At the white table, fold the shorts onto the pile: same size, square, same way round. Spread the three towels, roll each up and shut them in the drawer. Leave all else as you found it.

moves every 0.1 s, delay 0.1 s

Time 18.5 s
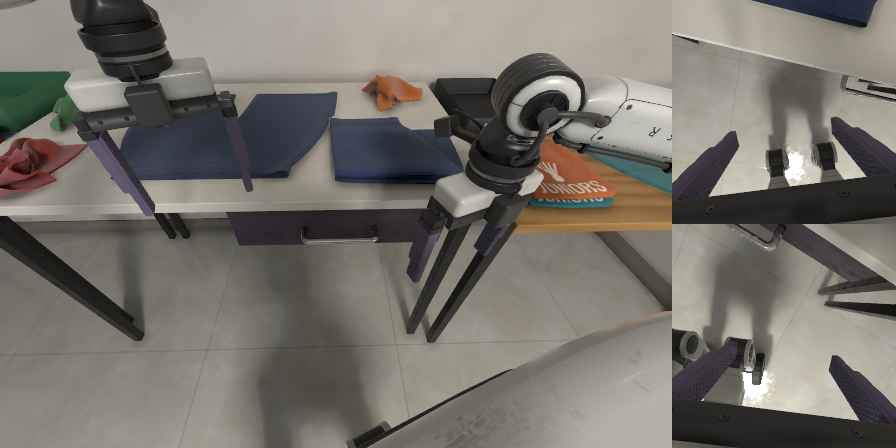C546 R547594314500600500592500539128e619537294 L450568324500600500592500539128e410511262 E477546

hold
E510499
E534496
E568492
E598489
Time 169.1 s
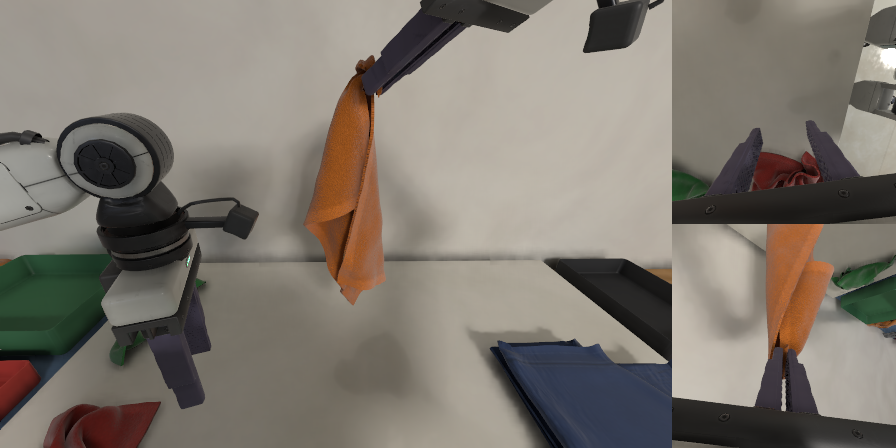C526 R511500344450550571419500442005e596521285 L457581303500600500531500405061e389533276 E500526

hold
hold
hold
hold
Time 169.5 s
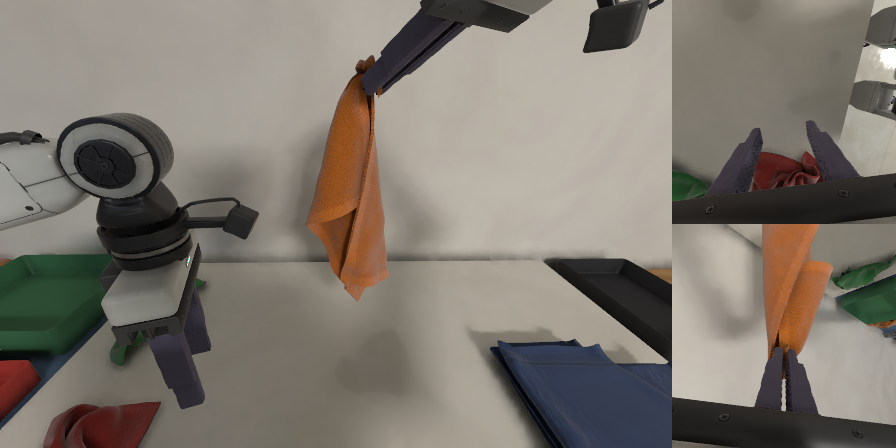C526 R511500344450550571419500442005e596521285 L457581303500600500531500405061e389533276 E500526

hold
hold
hold
hold
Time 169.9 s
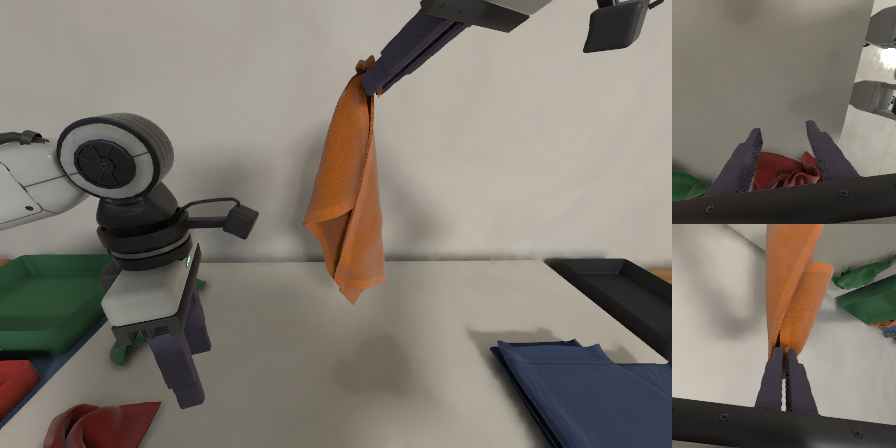C526 R511500344450550571419500442005e596521285 L457581303500600500531500405061e389533276 E500526

hold
hold
hold
hold
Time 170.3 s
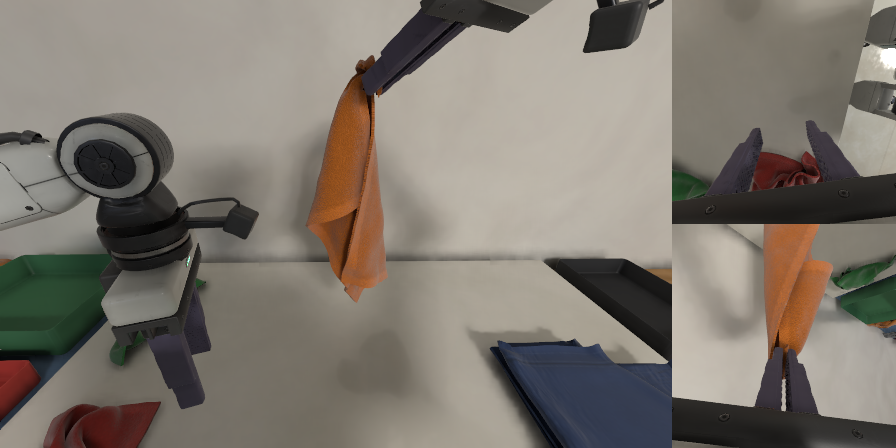C526 R511500344450550571419500442005e596521285 L457581303500600500531500405061e389533276 E500526

hold
hold
hold
hold
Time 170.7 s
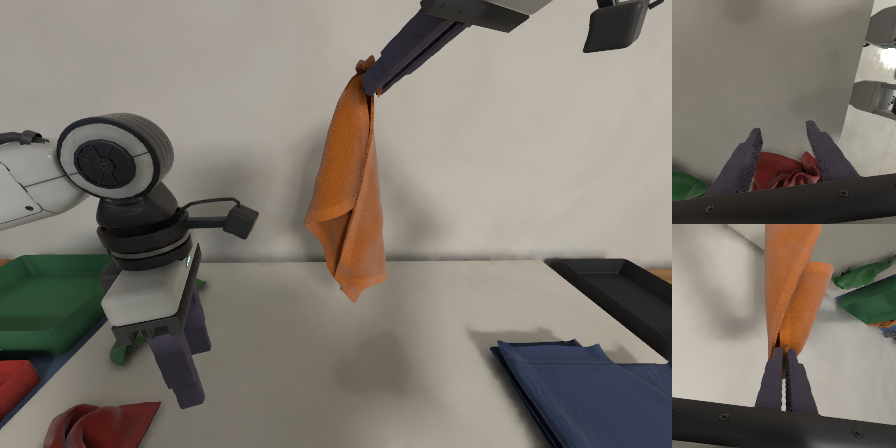C526 R511500344450550571419500442005e596521285 L457581303500600500531500405061e389533276 E500526

hold
hold
hold
hold
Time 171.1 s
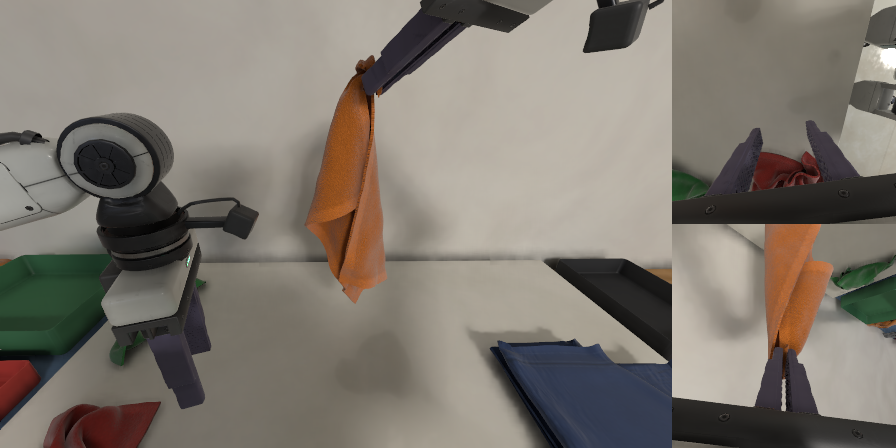C526 R511500344450550571419500442005e596521285 L457581303500600500531500405061e389533276 E500526

hold
hold
hold
hold
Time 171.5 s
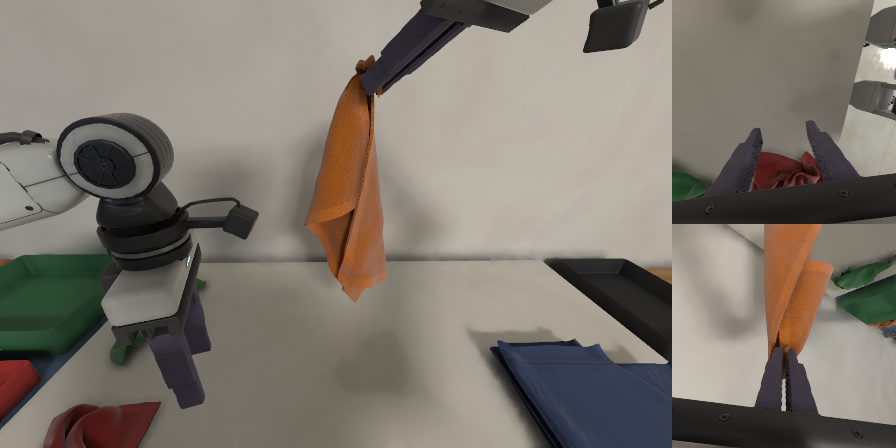C526 R511500344450550571419500442005e596521285 L457581303500600500531500405061e389533276 E500526

R498500493496501502500 L498500500500501500500
R495500484493503505500 L495500501500502500500
R491501477491505507500 L493500501500504500500
R490503473489506509500 L492500501500505500500
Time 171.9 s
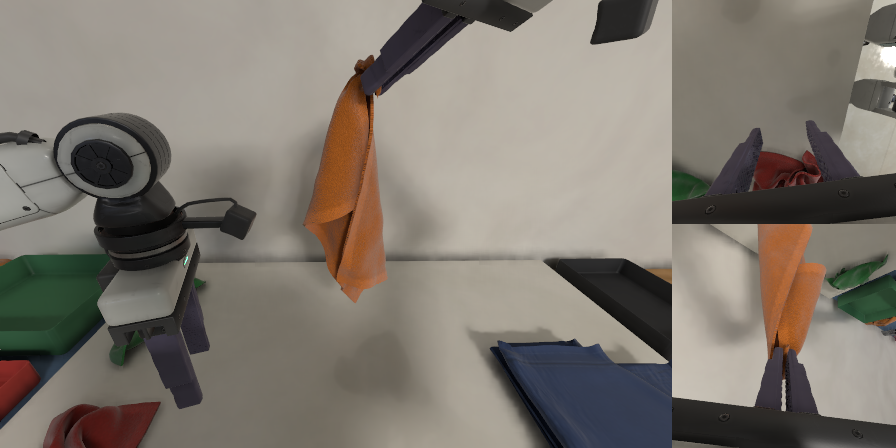C526 R510500341449552569418494444005e595520285 L456581303500600500529500404061e389533276 E500526

R490505473487506510500 L492500502500504500500
R490506473487506510500 L492500502500504500500
R490507474487506509500 L492500502500505500500
R490508475487506509500 L492500502500505500500
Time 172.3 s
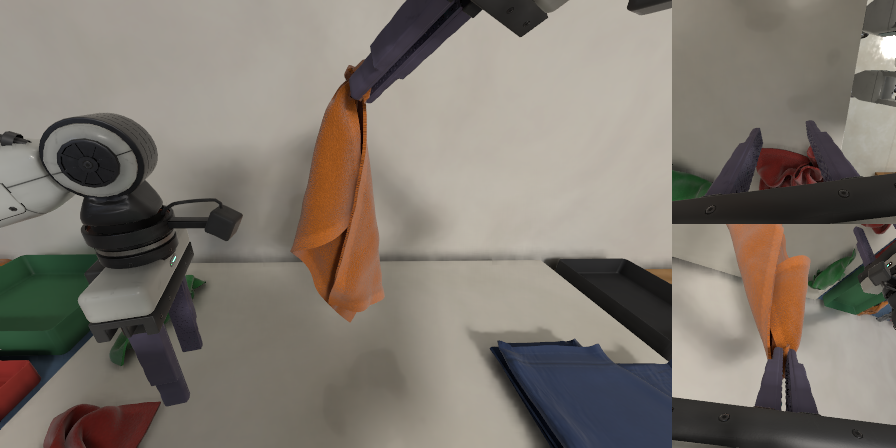C526 R506502330448556564415474454005e593518285 L453581304500600500523500403061e387534274 E500526

R490509476487506510500 L492500503500504500500
R490510477487506510500 L491501503500504500500
R490511478487506510500 L491501502500505500500
R490511479487506509500 L491500502500504500500
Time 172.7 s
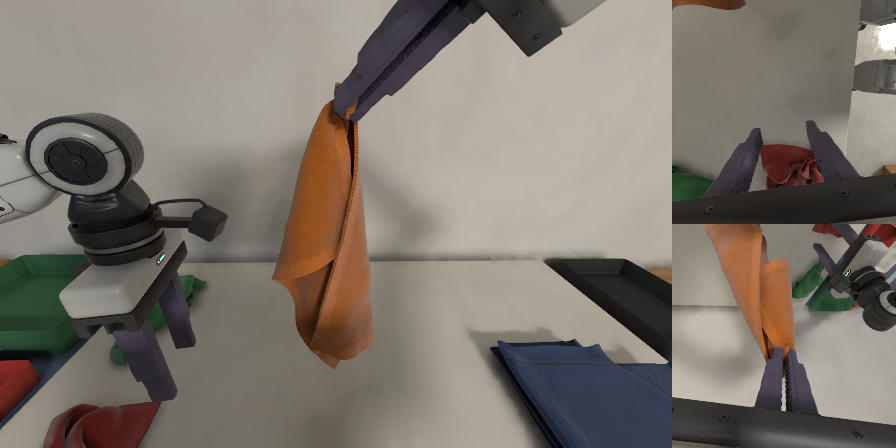C526 R502506319445560558417454469005e592518286 L449581305500600500516500401061e385535272 E500526

R489513479487507508500 L491500502500504500500
R488515478486508507500 L490500502500504500500
R488519478486508507500 L490500503500503500500
R488522478486507506500 L490500503500503500500
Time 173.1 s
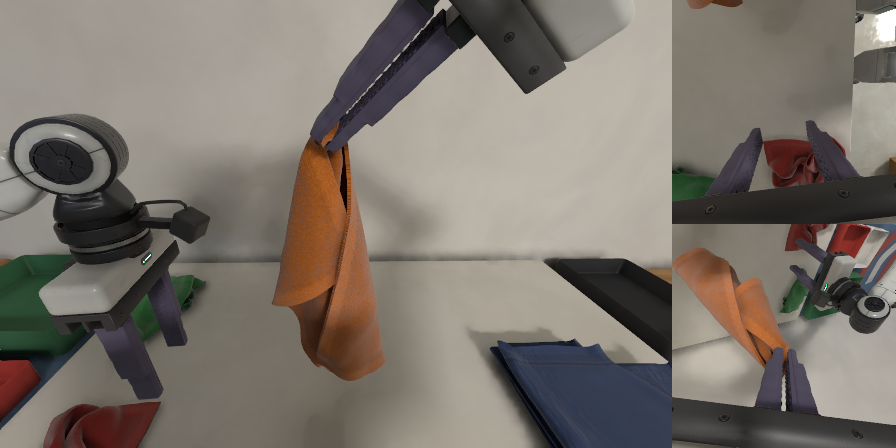C526 R497512310444564552421440489005e590518287 L445581306500600500509500400061e382536270 E500526

R489525480486507506500 L490500503500503500500
R490527482486508506500 L491500503500503500500
R492528487486508507500 L493500503500503500500
R495528492486507506500 L495500503500503500500
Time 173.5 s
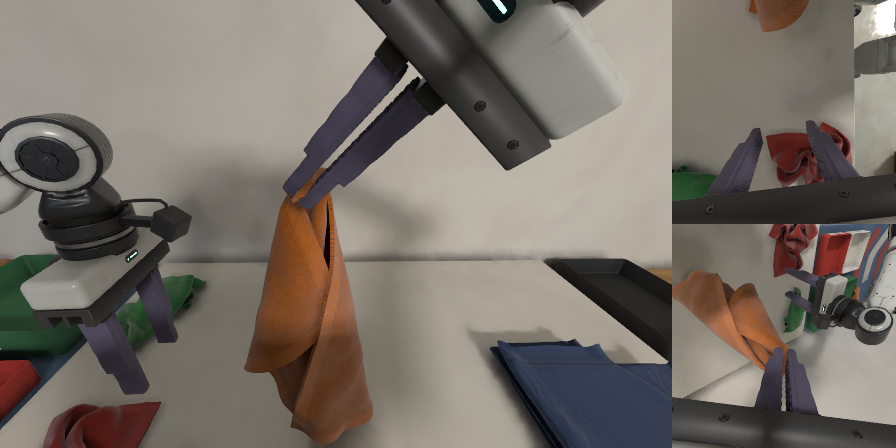C526 R492522301443569544427433511005e589520288 L441581307501600500505500400061e381537268 E500526

R501529500488506503500 L498500503500504501500
R507531507490504500500 L499500502500504501500
R513533514491503499500 L500500501500504500500
R517534519492503499500 L500500502500504500500
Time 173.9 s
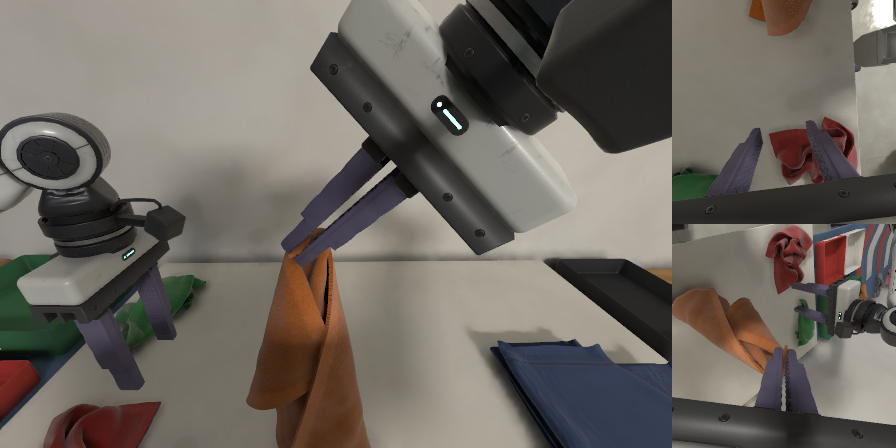C526 R492535300443573537432433529005e591528290 L439581308500600500499500400061e381537268 E500526

R519534522492504499500 L500500502500505500500e500495499
R520533522492503498500 L501500502500505500500e499494498
R519533521494502497500 L501500502501503498500e498495496
R517532519496501497500 L502501503502502497500
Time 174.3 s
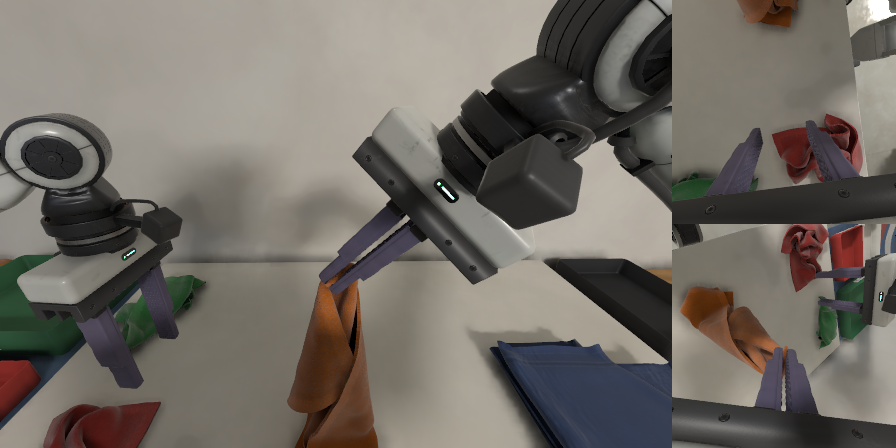C526 R500550309446579530432438540005e598540289 L439581309500600500492500400061e380536267 E500526

R517531519497501496500 L503501503502502497500
R517531519497501496500 L505501504502503497500
R518531520497501497500 L506502504501502497500
R518531519497501497500 L508503504501502496500
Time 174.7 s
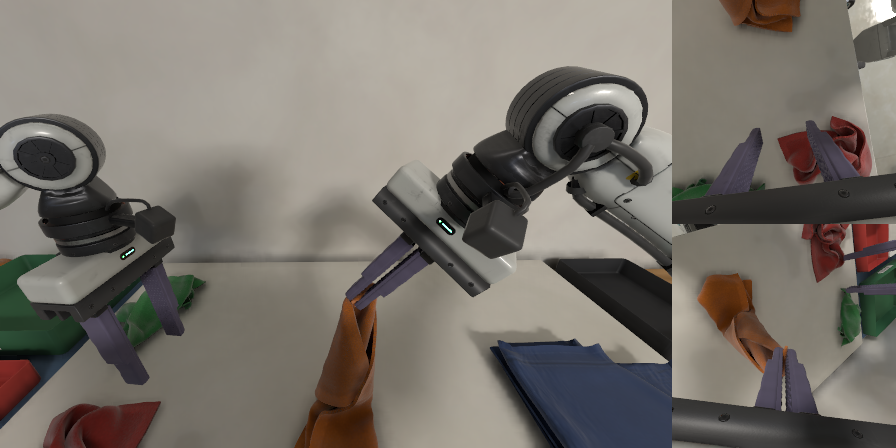C526 R508564318450583526430444544005e603548286 L441582310505600502489503401061e380536266 E500526

R518531520497500496500 L510503505502502496500
R517531520497500496500 L511504505502502497500
R518531520497501496500 L513505505502502497500
R519530520497501496500 L515505505501502497500
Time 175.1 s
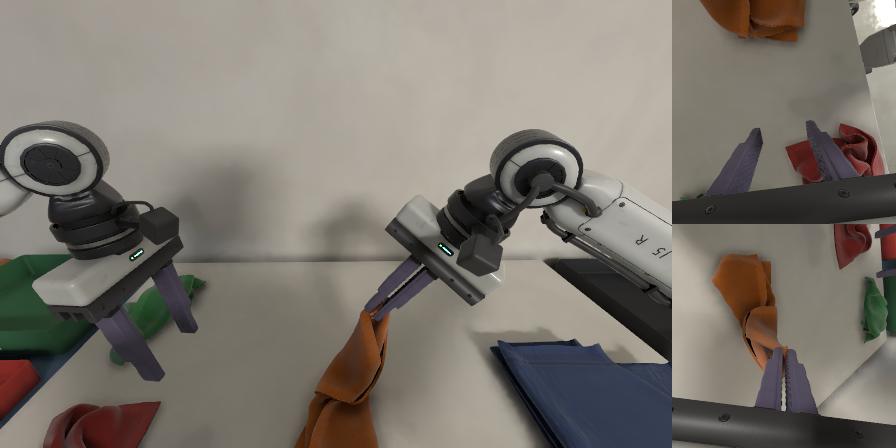C526 R515577326454586522427450547005e606554284 L445583312510599504486506401061e380537267 E500526

R519530520497501497500 L516505505501503496500e504500505
R518530521497501497500 L517505506502503496500
R519530521497500496500 L518506506502502497500
R519529521498500496500 L519507507502502497500
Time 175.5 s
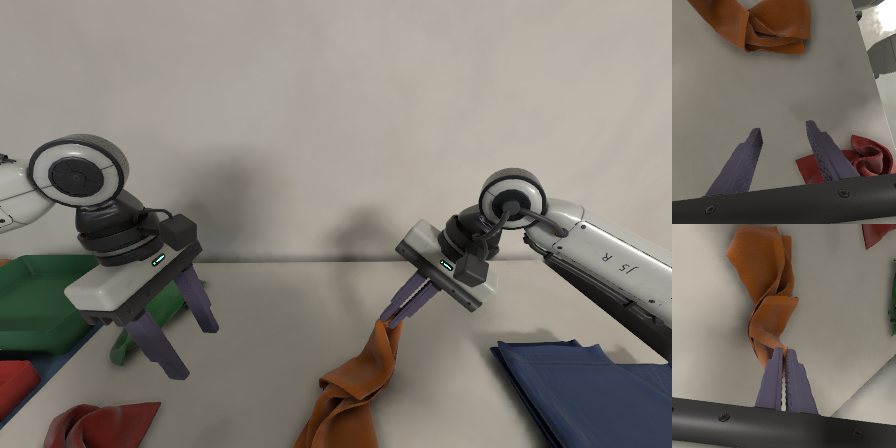C526 R523591335459589518426456550005e607559282 L451586315515599506482509402061e382538269 E500526

R519529521498501497500 L520507507502502496500
R519529521497501497500 L521507507501502496500
R520528522497501496500 L523507507501502497500
R520527522497501496500 L523507508502502497500
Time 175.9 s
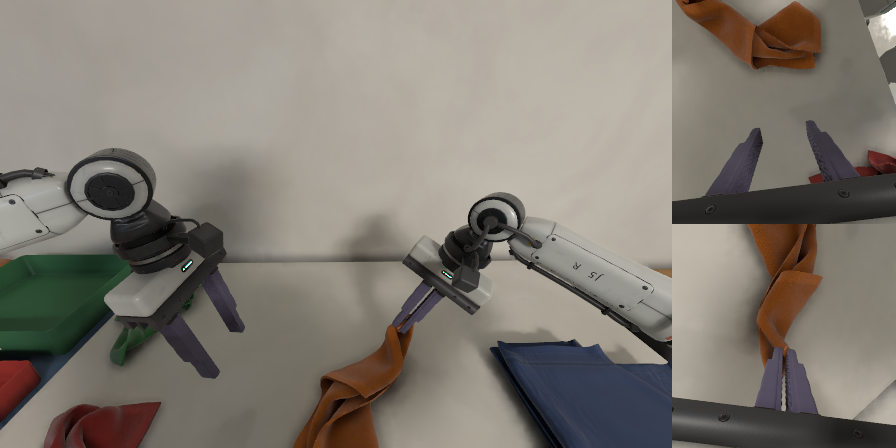C526 R531604345463592514424462552005e606562282 L460589318520598508480512403061e385540273 E500526

R516522517498500497500 L519506506502502497500
R511515512499500498500 L514504504
R506507507 L507502502
L502501501500500499500
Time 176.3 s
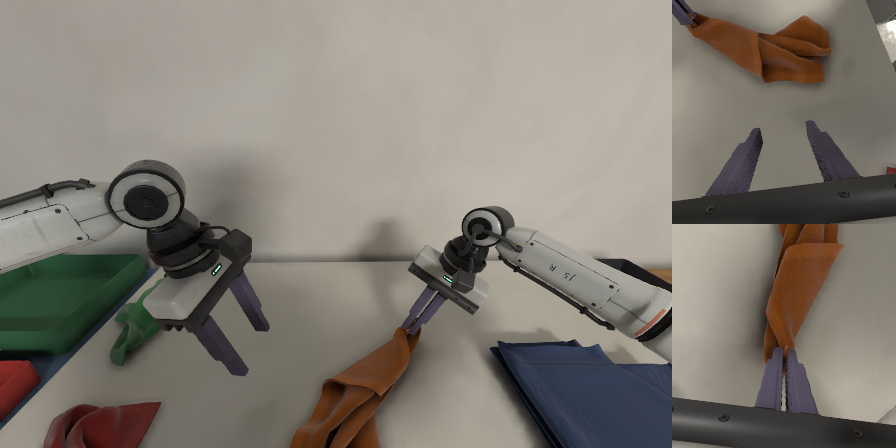C526 R539614353467594510422467554005e602564284 L469591320524597509478514404061e389541278 E500526

R500500500
hold
hold
E500502
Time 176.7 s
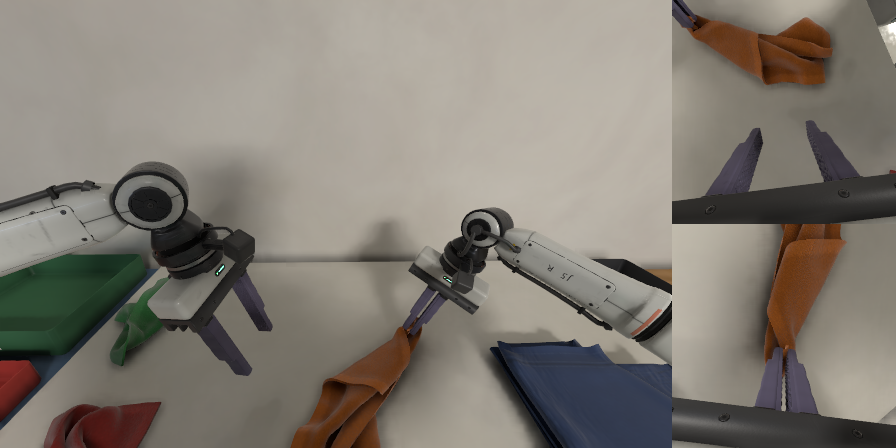C526 R539614353467594511422467554005e602564284 L469591321524597509478515404061e389542277 E500526

E500518
E500545
E500569
E500575
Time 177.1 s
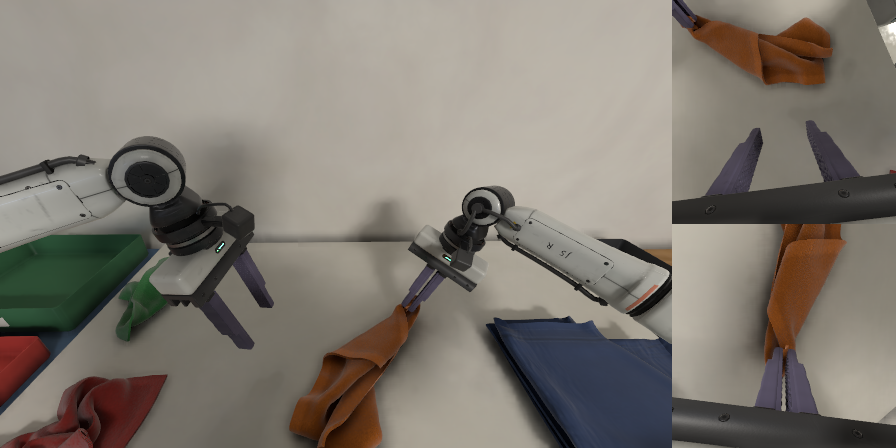C534 R539610353467594511423467554005e602560285 L469588321525597509478515404061e389538278 E500534

E500558
hold
hold
hold
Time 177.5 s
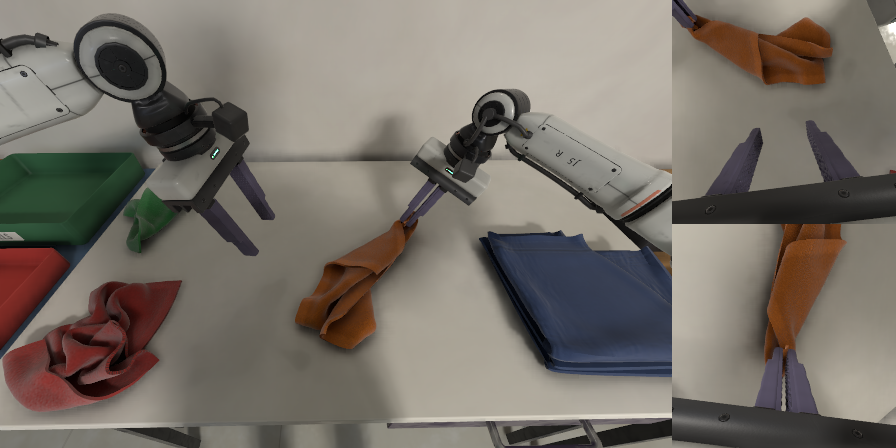C545 R539606355467594511423467554005e602555286 L469583323525597509477515404061e389533280 E500545

hold
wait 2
L504500500500496500497
L508500500500490500500
R500500500501500501500 L512501500499486499500
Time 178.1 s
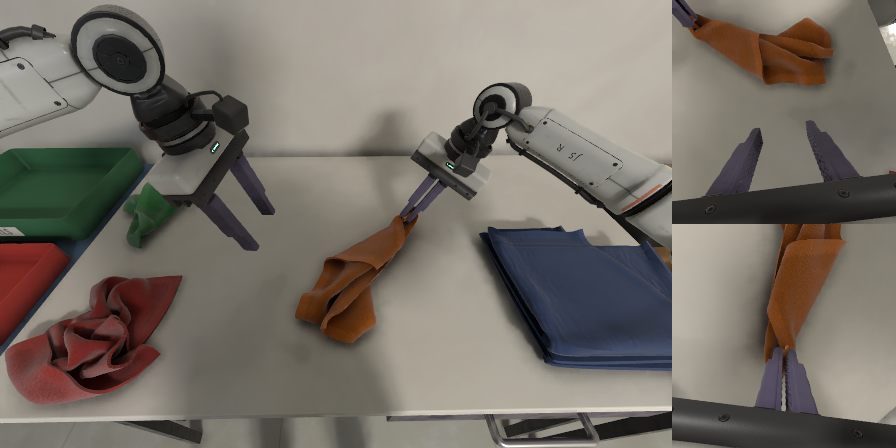C546 R539606355468594511423467554005e602555286 L470583323524597509480514403061e390533280 E500546

R500500500502500502500 L515501500499483499500
L516501501499482499497
R501500500501501502500 L516501501499482499497
R500500500501501502500 L515502501499482499497
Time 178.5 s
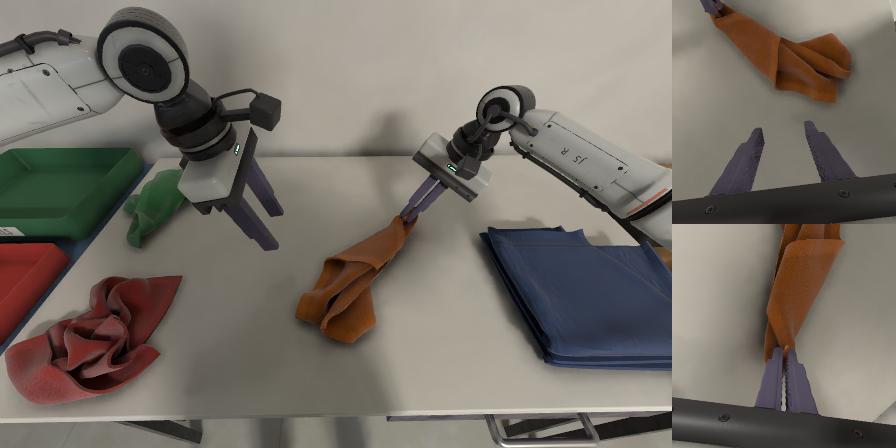C546 R539606355466593512423465554005e604556285 L476583323523596514504513401057e393532284 E500546

R500500500501500502500 L515502501499482499497
R500500500501500502500 L515503501499482499497
R500500500501500502500 L515503501499482499497
R500500500502500502500 L515503501499482499497
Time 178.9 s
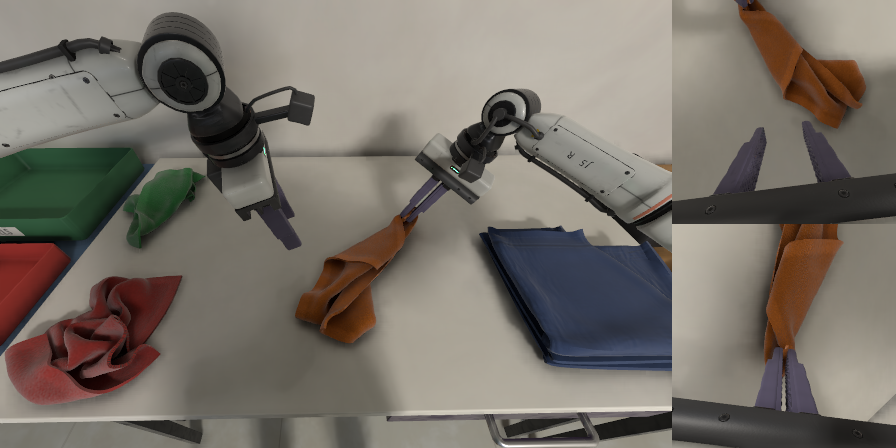C546 R539606355463592514425461553005e606557283 L483585324519596519534511407049e401531288 E500546

L515503501499481499497
R500500500501501502500 L515504502499481499497
R500500500501500502500 L515504502499482498497
R500500500502500502500 L516504501499482498497e517495507
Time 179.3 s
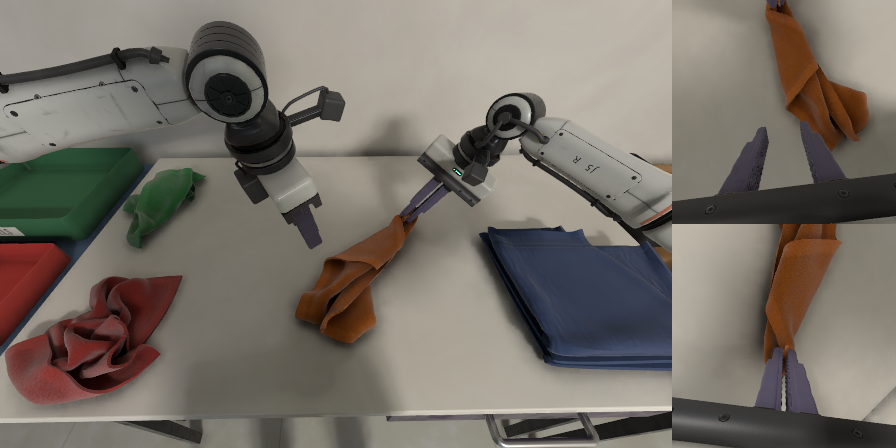C546 R539606355461590516426458553005e607557282 L489586324515596522556510418045e407531292 E500546

L515504501499482499497
R501500500501500502500 L515504502499482499497
R501500500501500502500 L515505502499482499497
R500500500502500502500 L515505501499482499500
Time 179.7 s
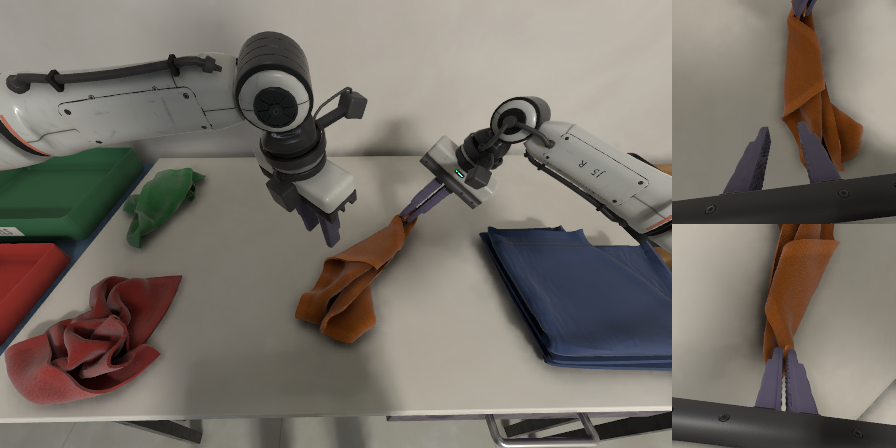C546 R539605355458589518427455552005e608558281 L496587325511597524576507436039e415529295 E500546

R499500500502500502500 L515505501499482499497
R500500500501501502500 L515505502499482499500
R500500500501501502500 L516505502499482499500
R500500500502500503500 L516505502500481498500
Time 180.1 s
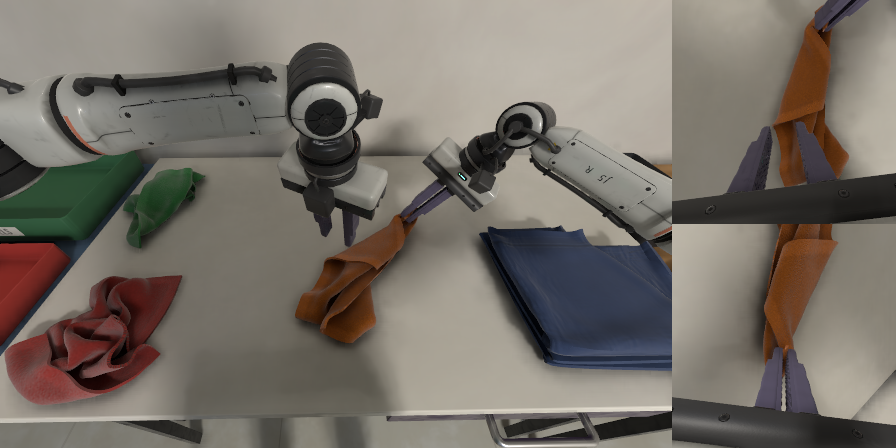C546 R539605355456587520429452551005e610559279 L502590326505597524591505459034e425529298 E500546

R500500500503500503500 L517506502500481498500
R500500500503500503500 L519507502500482498500
R500500500503500503500 L520508502500482499500
R500500500503501503500 L518509502500482499500e527502501
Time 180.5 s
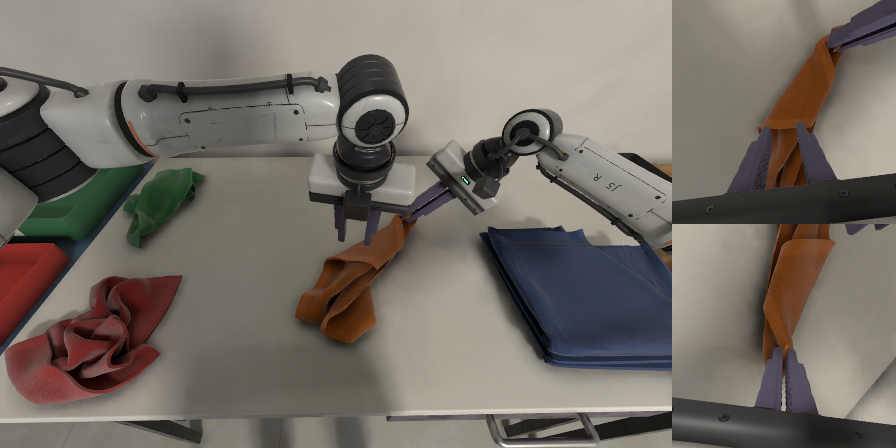C546 R539606355453585523431448550005e612560277 L510592327501597524599503486034e435530299 E500546

R500500500504501503500 L517510503501482499500e525502500
R500500500504500503500 L514511504501482498500e520503499
R501500501503500503500 L511514504500483498500
R500500501502500503500 L506519505500487499500
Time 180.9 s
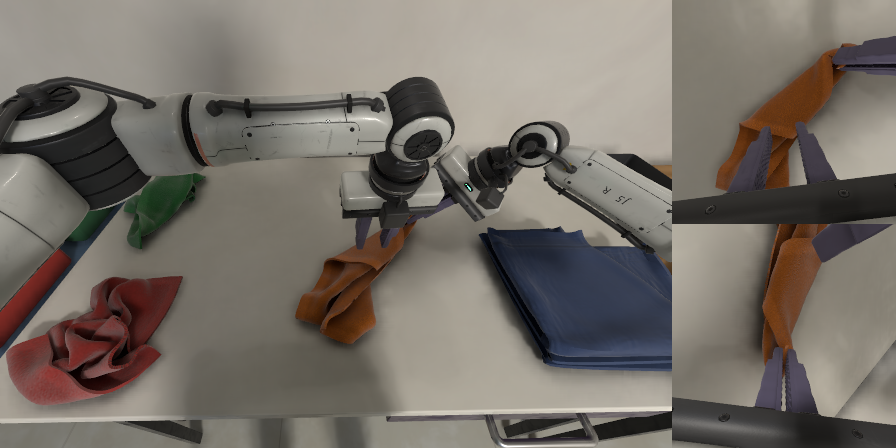C546 R540606355449581528433442547005e614562274 L517597328495597524599502514034e446532299 E500546

R499499500502500502500 L503522505501491499500
L500524505501495499500
L499521504
L499513502
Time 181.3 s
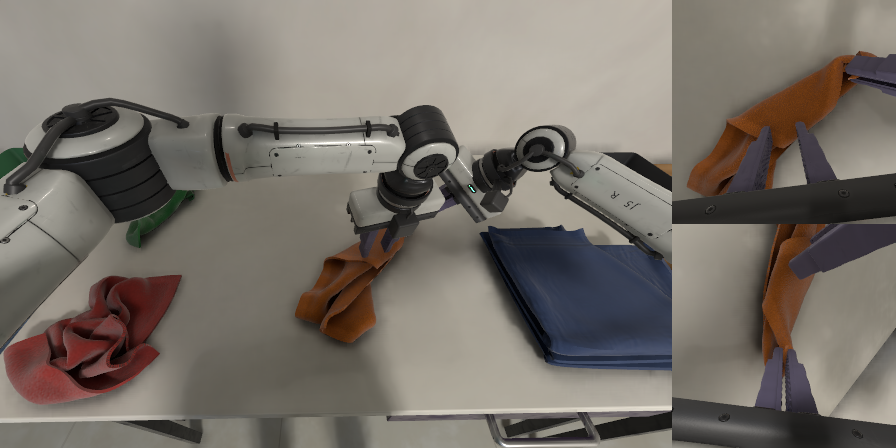C546 R539605355447579530435439546005e616562272 L519607330493597523596500529034e450538299 E500546

hold
R500500500
hold
L500500501
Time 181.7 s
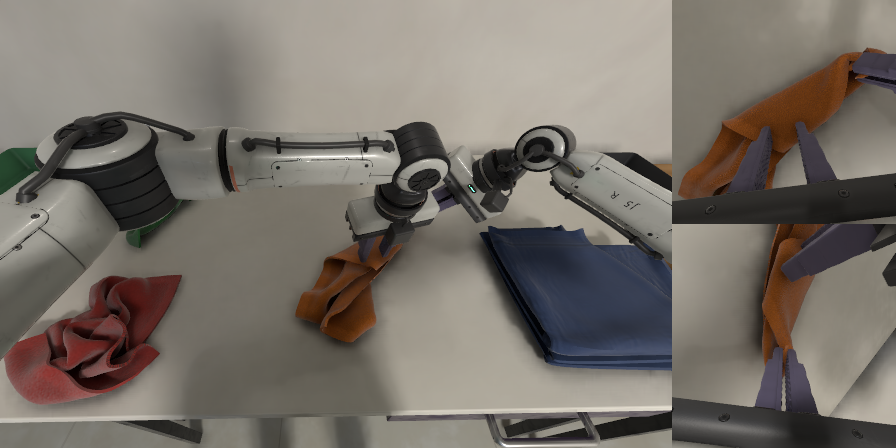C546 R539605355447579530435439546005e616562272 L519609330493597524596500529034e450538299 E500546

hold
L500501500
L500502500
hold
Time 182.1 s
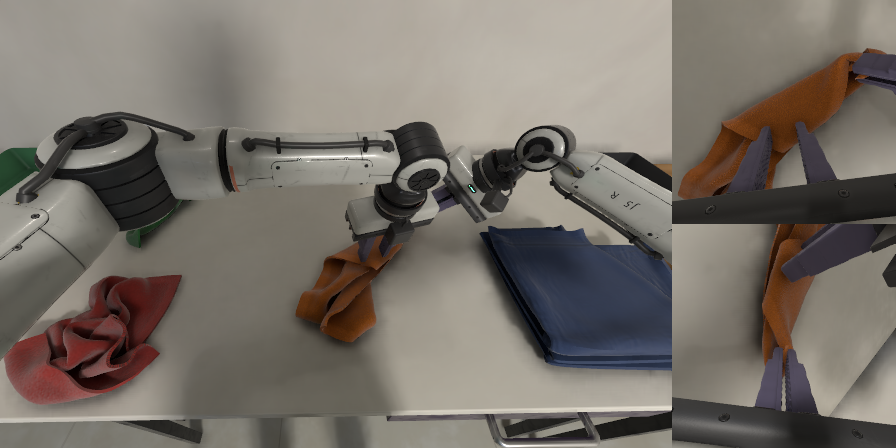C546 R539605355447579530435439546005e616562272 L519609331493597524596500528034e450538299 E500546

hold
L500501500
hold
L500502501
hold
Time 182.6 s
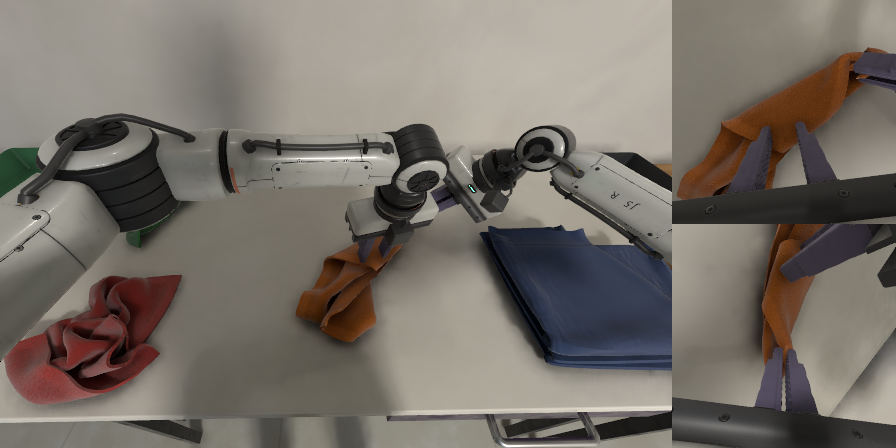C546 R539605355447579530435439546005e616562272 L519610331493597524596500528034e450539299 E500546

hold
hold
L500501500
hold
hold
L500501500
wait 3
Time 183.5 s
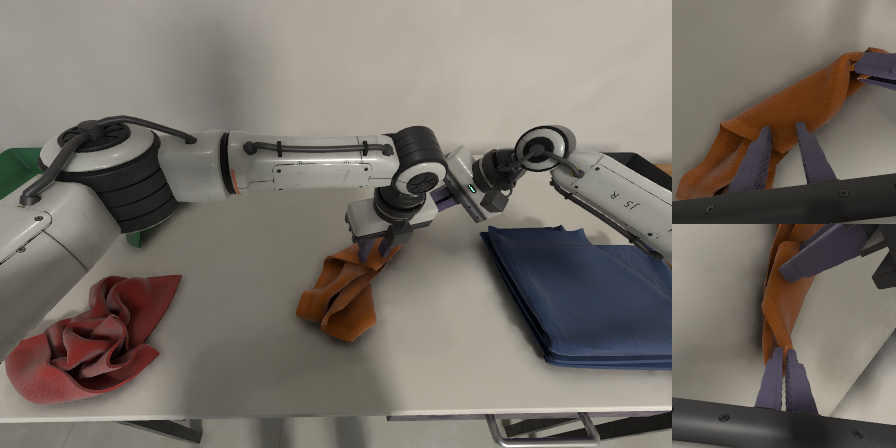C546 R539605355447579530435439546005e616562272 L519610331493597524596500528034e450539299 E500546

L500501500500500500497
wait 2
L500501501500500500497
hold
L500501500500500500497
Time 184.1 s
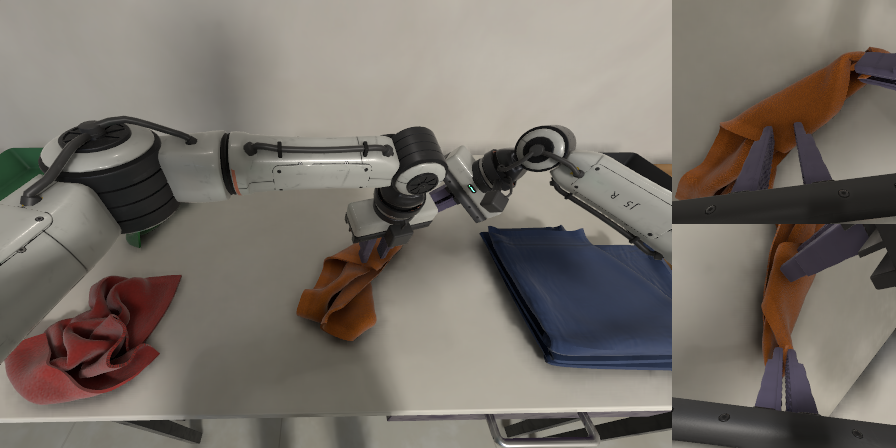C546 R539605355447579530435439546005e616562272 L519610331493597524596500528028e450539299 E500546

L500501500
L499502500
L500502500500500500497
L500501500
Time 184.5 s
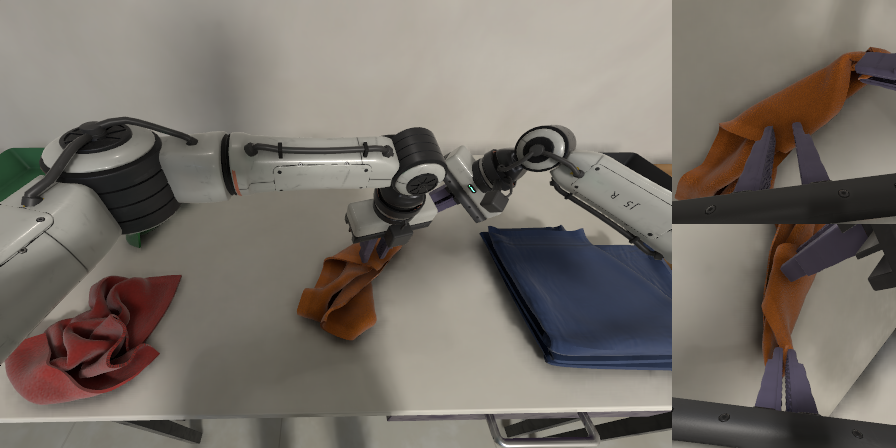C546 R539605355447579530435439546005e616562272 L518611331493597524596500528025e450540299 E500546

L500501500500500500497
hold
L500502501
hold
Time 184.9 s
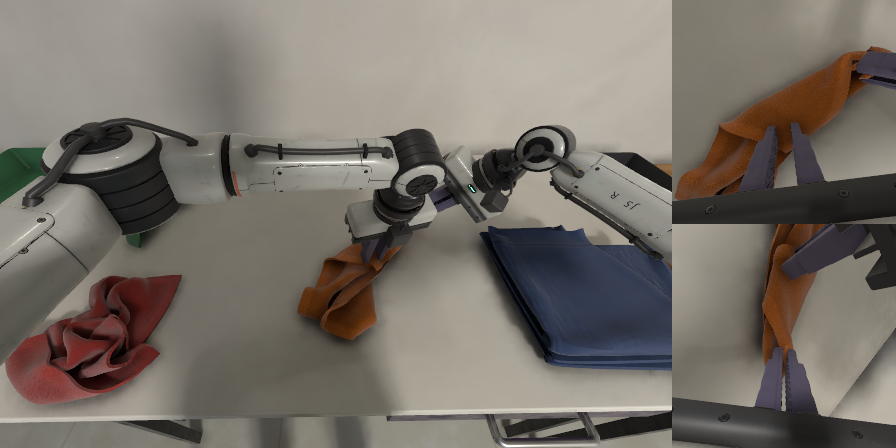C546 R539605355447579530435439546005e616562272 L518611331493597524596500528020e450540299 E500546

L500501500500500500497
L500501500
L500502501500500500497
hold
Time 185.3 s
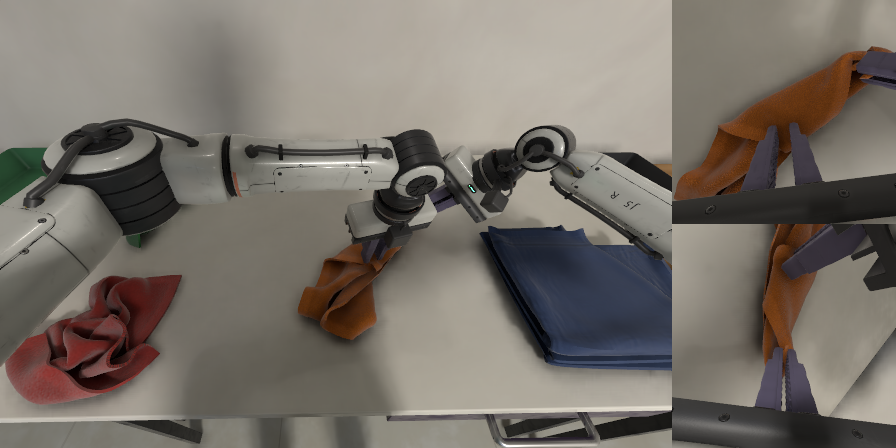C546 R539605355447579530435439546005e616562272 L518611331493597524596500528017e450540299 E500546

hold
hold
L500502500
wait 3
L500502501500500500497
hold
hold
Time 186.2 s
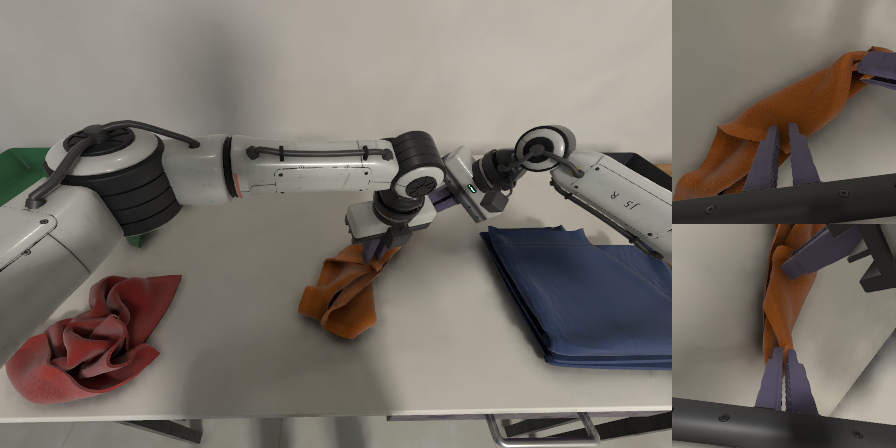C546 R539605355447579530435439546005e616562272 L518612331493597524596500528014e450540299 E500546

hold
L500502500500500500497
hold
hold
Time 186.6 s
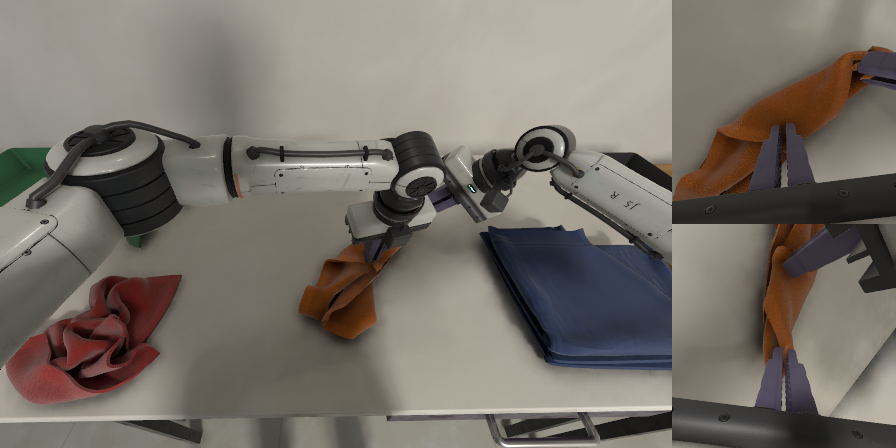C546 R539605355447579530435439546005e616562272 L518612331493597524596500528007e450540299 E500546

hold
L499502500500500500497
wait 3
L500502501
hold
hold
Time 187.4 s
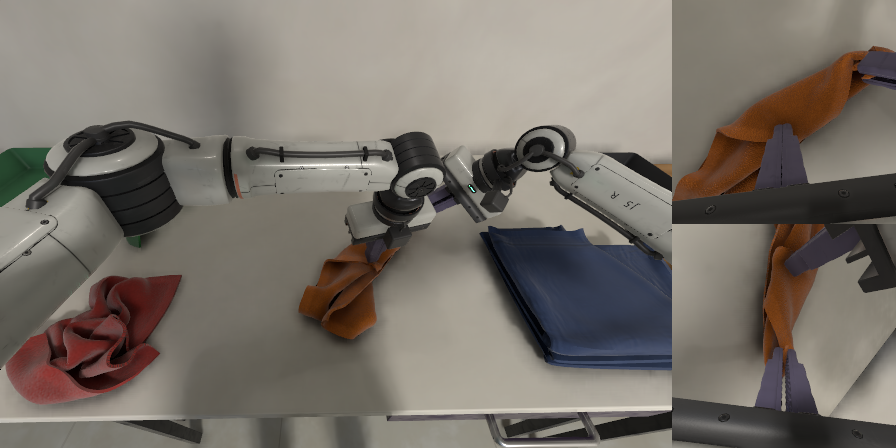C546 R539605355447579530435439546005e616562272 L518612331493597524596500528000e450540299 E500546

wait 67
L499492498501499498508
L498483497503497497519
L497477495505496496500
L497475494506495495522
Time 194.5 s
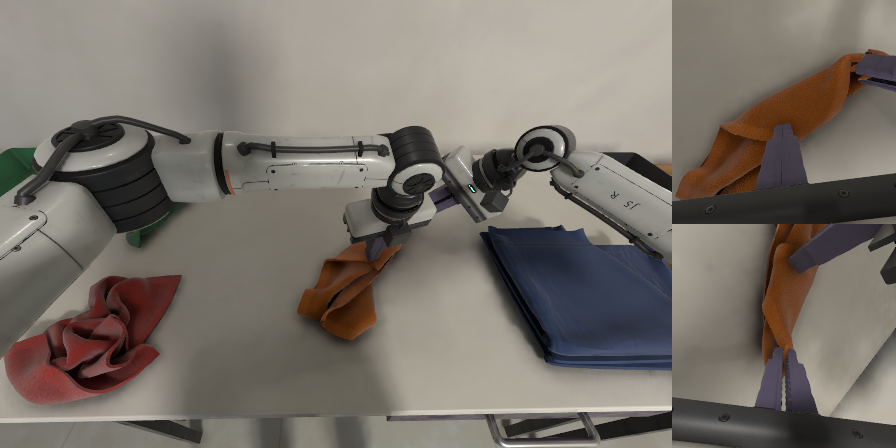C546 R539605355447579530435439546005e616562272 L518609330494597525595498530000e448539299 E500546

L497481493505492493500
L496489494504490491505
L494494494504489489500
L493495493504489488503
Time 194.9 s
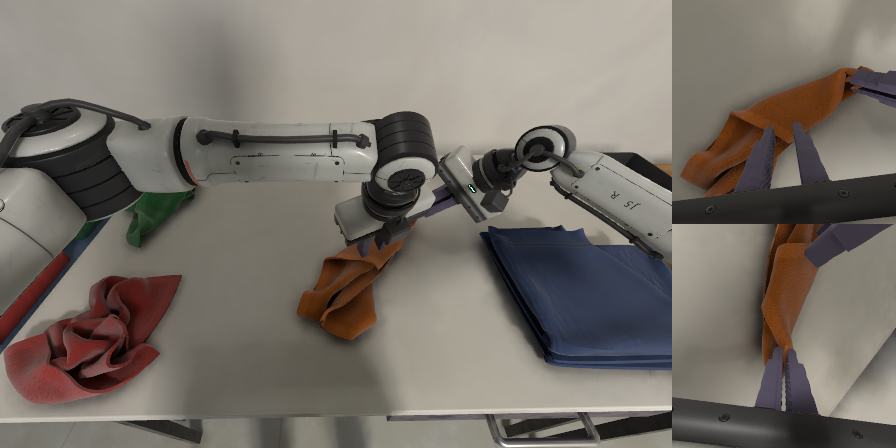C546 R539605355447579530435439546005e616562272 L517601328501594533590485540025e441536300 E500546

L492496493504489488500e475503499
L492496494504488488500e476503498
L491497494504488488500e476504498
L489497494504489488505
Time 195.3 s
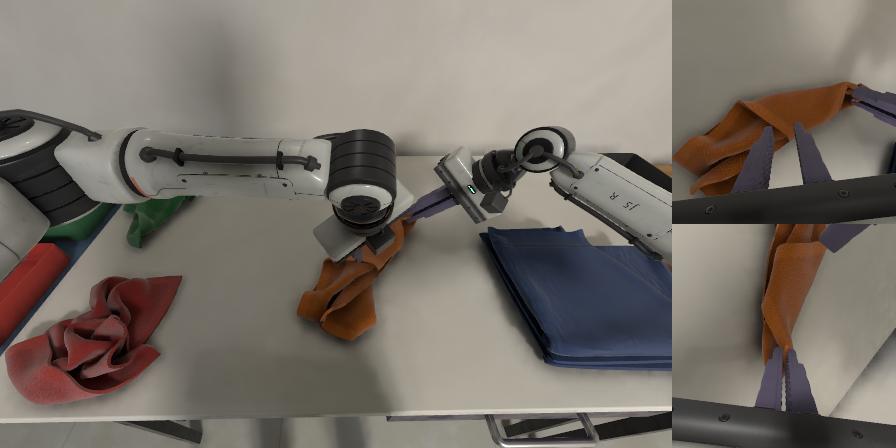C546 R539605355447579530435439546005e616563272 L513599325512591540578466553028e430538299 E500546

L488497494504489488500
L487498494504489488503
L486499494504488488500
L486499494504488488503
